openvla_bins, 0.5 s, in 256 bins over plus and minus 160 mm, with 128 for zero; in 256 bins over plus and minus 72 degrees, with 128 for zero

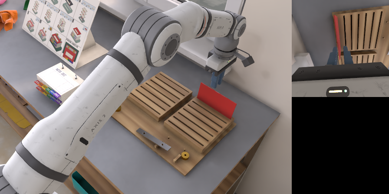R 240 -50 1025, -2 70 71, -70 50 -51, 16. Camera 826, 6 -71 -70

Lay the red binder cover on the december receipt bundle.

139 132 131 127 125 130 37
